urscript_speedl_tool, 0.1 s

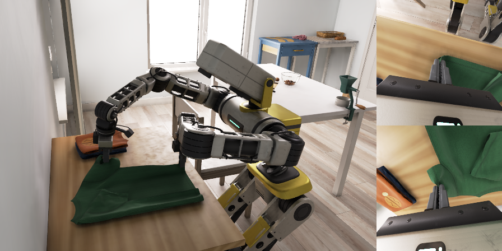R -292 613 1055, -11 98 16, 16 18 -97, 3. L -4 665 1119, -7 98 19, 34 21 -92, 3. Base. Camera 710, 1 41 91, 100 -3 0

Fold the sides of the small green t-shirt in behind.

speedl(in_tool([0.011, 0.077, -0.044, 0.29, -0.05, -0.35]), a=5) # right
rq_move(253) # right
speedl(in_tool([-0.003, 0.039, -0.019, 0.29, 0.06, -0.01]), a=5) # left
rq_move(254) # left
set_base([0.000, 0.000, 0.00])
